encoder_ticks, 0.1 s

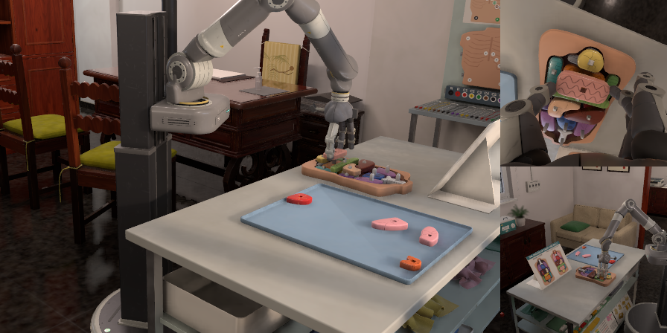R joints 21 44 49 112 -61 54 -36, 540 157 903, 0 1 -100, 24 97 1, 96, tips 0 -61 176, 30 102 174, 0 58 178, -30 95 176. Torso joints 783. Base. Camera 596 -1759 1450, -17 93 -31, 98 19 4
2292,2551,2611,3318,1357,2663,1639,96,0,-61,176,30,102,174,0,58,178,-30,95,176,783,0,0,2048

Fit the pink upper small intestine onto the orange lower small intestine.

2290,2553,2608,3320,1355,2658,1643,81,0,-45,176,30,108,170,0,35,176,-30,95,176,783,0,0,2048
